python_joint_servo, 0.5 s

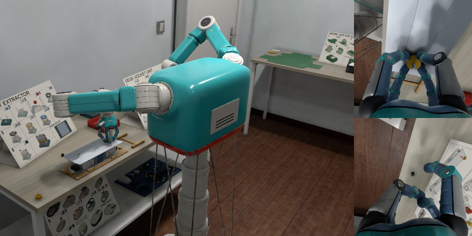R joints 110 56 -123 121 97 -48 95, 377 -222 146, 0 0 -100, 94 -34 0, 0, tips 0 18 98, 33 0 123, 0 19 87, -33 0 123. L joints 68 49 -80 111 -104 77 144, 393 174 81, -2 -1 -100, 39 92 -2, 23, tips 0 18 124, 17 0 124, 0 -18 124, -21 0 124. Torso joints 490. Base. Camera -849 1152 912, 59 -70 -41, -75 -66 4
right.servo_j([1.914, 0.980, -2.152, 2.118, 1.692, -0.838, 1.655])
right.gripper.move(0.000)
right.move_thumb(0.000, 0.018, 0.098)
right.move_index(0.033, 0.000, 0.123)
right.move_middle(0.000, 0.019, 0.087)
right.move_ring(-0.033, 0.000, 0.123)
left.servo_j([1.189, 0.856, -1.395, 1.936, -1.809, 1.352, 2.506])
left.gripper.move(0.023)
left.move_thumb(0.000, 0.018, 0.124)
left.move_index(0.017, 0.000, 0.124)
left.move_middle(0.000, -0.018, 0.124)
left.move_ring(-0.021, 0.000, 0.124)
torso.move(0.490)
base.move(0.000, 0.000, 0.000)

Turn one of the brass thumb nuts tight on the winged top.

right.servo_j([1.916, 0.983, -2.153, 2.120, 1.693, -0.838, 1.654])
right.move_thumb(0.000, 0.022, 0.090)
right.move_index(0.034, 0.000, 0.123)
right.move_middle(0.000, 0.020, 0.091)
right.move_ring(-0.034, 0.000, 0.123)
left.servo_j([1.256, 0.864, -1.478, 1.938, -1.780, 1.287, 1.478])
left.gripper.move(0.004)
left.move_thumb(0.000, -0.002, 0.113)
left.move_index(-0.007, 0.000, 0.109)
left.move_middle(0.000, 0.006, 0.109)
left.move_ring(0.005, 0.000, 0.109)
